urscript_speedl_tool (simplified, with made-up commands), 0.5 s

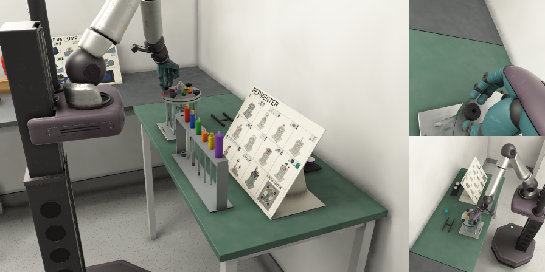R -162 516 1566, 0 100 0, 33 0 94, 32, tips 15 23 124, 23 71 125, 6 70 125, -10 40 66, -21 39 59. Base. Camera 711, 0 43 90, 100 0 0

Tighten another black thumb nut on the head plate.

speedl(in_tool([0.000, 0.000, 0.000, 0.00, 0.00, 0.00]), a=5)
rq_move(196)
set_thumb([0.000, 0.006, 0.001])
set_index([0.000, -0.017, 0.000])
set_middle([0.000, -0.017, 0.000])
set_ring([0.000, 0.000, 0.000])
set_little([0.000, 0.000, 0.000])
set_base([0.000, 0.000, 0.000])
